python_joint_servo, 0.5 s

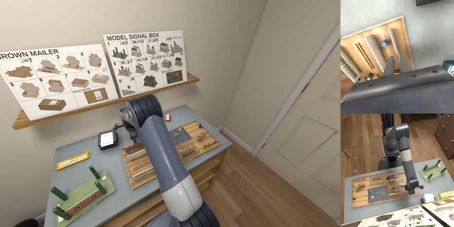R joints -4 54 66 0 61 -84, 611 40 96, -1 0 -100, 100 -3 -1, 16. Torso joints 516. Base. Camera 17 110 755, 68 -39 -62, -50 -87 0
arm.servo_j([-0.074, 0.934, 1.153, -0.005, 1.060, -1.461])
arm.gripper.move(0.016)
torso.move(0.516)
base.move(0.000, 0.000, 0.000)

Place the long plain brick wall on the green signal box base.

arm.servo_j([-0.071, 0.948, 1.159, -0.004, 1.036, -1.464])
